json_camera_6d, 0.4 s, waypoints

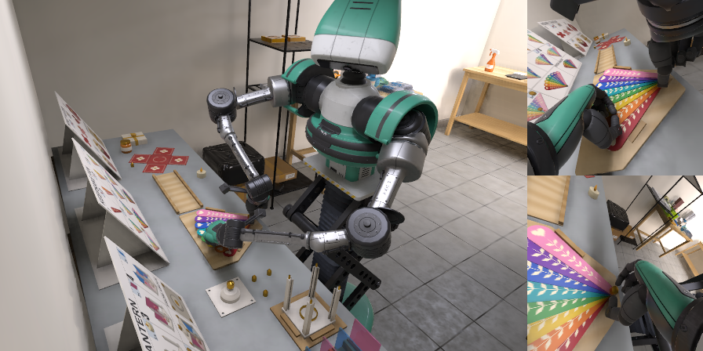R -42 148 1207, -7 87 49, -1 -49 87, 12, tips 17 28 107, 17 66 108, 7 43 74, -10 41 66, -21 39 60. L -118 213 1109, 7 66 75, 65 54 -53, 0, tips 17 -38 106, 19 -56 108, 6 -43 74, -10 -40 66, -21 -39 60. Base. Camera 747, 6 -87 -49
{"right": {"position": [-0.042, 0.148, 1.207], "rotation": [-0.998, -0.056, -0.040, -0.007, -0.490, 0.872], "gripper": 0.012, "thumb": [0.017, 0.028, 0.107], "index": [0.017, 0.066, 0.108], "middle": [0.007, 0.043, 0.074], "ring": [-0.010, 0.041, 0.066], "little": [-0.021, 0.039, 0.060]}, "left": {"position": [-0.118, 0.213, 1.109], "rotation": [0.757, -0.522, 0.393, 0.650, 0.541, -0.533], "gripper": 0.000, "thumb": [0.017, -0.038, 0.106], "index": [0.019, -0.056, 0.108], "middle": [0.006, -0.043, 0.074], "ring": [-0.010, -0.040, 0.066], "little": [-0.021, -0.039, 0.060]}, "base": [0.000, 0.000, 0.000]}

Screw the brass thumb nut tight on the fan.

{"right": {"position": [-0.043, 0.147, 1.207], "rotation": [-0.997, -0.073, -0.009, 0.028, -0.488, 0.872], "gripper": 0.003, "thumb": [0.018, 0.032, 0.107], "index": [0.019, 0.057, 0.108], "middle": [0.006, 0.043, 0.073], "ring": [-0.010, 0.041, 0.065], "little": [-0.021, 0.039, 0.060]}, "left": {"position": [-0.118, 0.216, 1.110], "rotation": [0.757, -0.523, 0.391, 0.650, 0.541, -0.534], "gripper": 0.001, "thumb": [0.017, -0.034, 0.108], "index": [0.018, -0.056, 0.108], "middle": [0.006, -0.043, 0.073], "ring": [-0.010, -0.041, 0.066], "little": [-0.020, -0.039, 0.059]}, "base": [0.000, 0.000, 0.000]}
